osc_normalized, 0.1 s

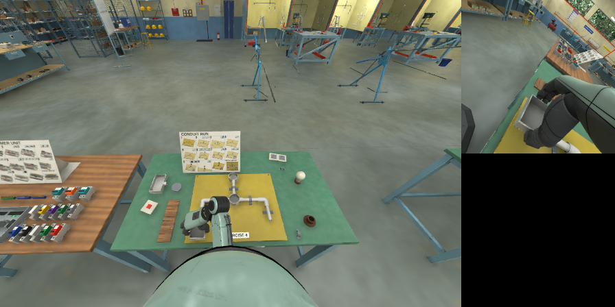R 382 166 71, 0 -1 -100, -1 100 -1, 70, tips 20 12 149, 31 100 150, 8 101 150, -13 51 67. Base. Head 0 45. Camera 108 0 891, 71 0 -70, 0 -100 0

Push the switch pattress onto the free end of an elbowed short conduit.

[0.000, 0.000, 0.000, 0.000, 0.000, 0.000, 0.05, 0.000, 0.000, 0.000, 0.000, 0.000, 0.000, 0.000, 0.000, 0.000, 0.000, 0.000, 0.000, -0.007, 0.000, 0.000, 0.000, 0.000]
